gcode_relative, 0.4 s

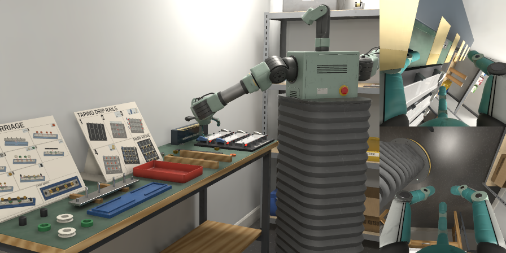R 406 -271 118, -6 0 -100, 27 -96 -2, 37, tips 0 -27 146, 23 14 147, -23 13 146. L 618 360 62, 71 -39 -59, 71 39 59, 107, tips 0 63 147, 51 -29 147, -54 -31 147. Base. Camera -2028 1164 505, 95 -25 -16, -26 -97 0

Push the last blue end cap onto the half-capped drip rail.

T1 G91 G1 X0.0 Y0.0 Z0.0 A0.0 B0.0 C0.0 S37.3
T2 G91 G1 X-19.8 Y16.5 Z-1.0 A0.0 B0.0 C0.0 S113.9
T2 M100 (index) 2.6 -1.5 -1.0
